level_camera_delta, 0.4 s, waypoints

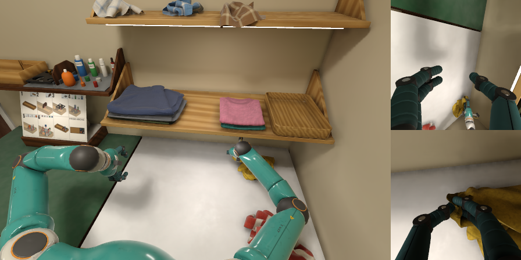R 209 752 780, 5 75 66, 99 6 -15, 0, tips 0 -8 145, 12 2 147, -12 10 146. L -279 559 528, 9 77 63, 11 -64 77, 51, tips 0 35 146, 12 -33 146, -12 -33 147. Base. Camera 1601, -1 60 80, 100 1 0

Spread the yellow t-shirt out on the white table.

R429485468503488498500t500512494i500487494m500492497 L500500500501501500501t500500500i500500500m500500500 B500501500
